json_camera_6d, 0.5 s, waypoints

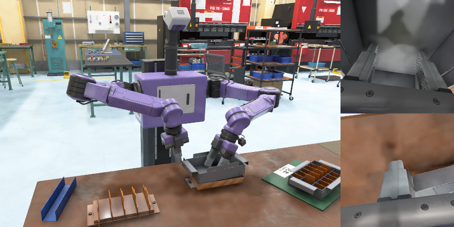R 32 182 1036, 15 92 37, 92 -27 29, 0. L 163 208 996, -41 90 14, 35 30 -89, 62. Base. Camera 560, 2 -95 -32
{"right": {"position": [0.032, 0.182, 1.036], "rotation": [-0.359, -0.298, 0.884, 0.921, -0.265, 0.285], "gripper": 0.000}, "left": {"position": [0.163, 0.208, 0.996], "rotation": [0.838, 0.317, 0.444, 0.354, 0.302, -0.885], "gripper": 0.062}, "base": [0.000, 0.000, 0.000]}

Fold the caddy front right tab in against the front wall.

{"right": {"position": [0.071, 0.187, 1.035], "rotation": [-0.359, -0.301, 0.883, 0.921, -0.266, 0.284], "gripper": 0.000}, "left": {"position": [0.162, 0.224, 0.999], "rotation": [0.840, 0.313, 0.444, 0.357, 0.299, -0.885], "gripper": 0.063}, "base": [0.000, 0.000, 0.000]}
